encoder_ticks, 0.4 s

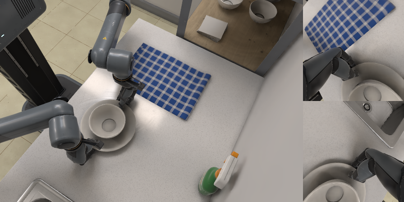R joints 41 54 -37 105 70 -100 134, 572 -204 21, -3 63 -78, 3 -78 -63, 4, tips 17 35 124, 24 55 126, 6 56 122, -13 54 121. L joints 66 35 -63 95 74 -92 158, 573 -20 21, -1 -63 -78, -2 -78 63, 3, tips 17 -35 125, 24 -54 125, 6 -55 124, -13 -54 122. Torso joints 656. Camera 836 -314 848, -20 39 -90, 86 51 4
2516,2667,1629,3238,2846,909,3571,4,17,35,124,24,55,126,6,56,122,-13,54,121,2801,2441,1334,3130,2895,998,3847,3,17,-35,125,24,-54,125,6,-55,124,-13,-54,122,656

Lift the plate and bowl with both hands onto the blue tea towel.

2517,2672,1638,3245,2857,900,3574,0,21,63,111,23,37,118,6,53,121,-13,48,120,2804,2447,1341,3137,2901,989,3849,0,22,-70,107,23,-39,117,6,-46,120,-13,-47,119,655
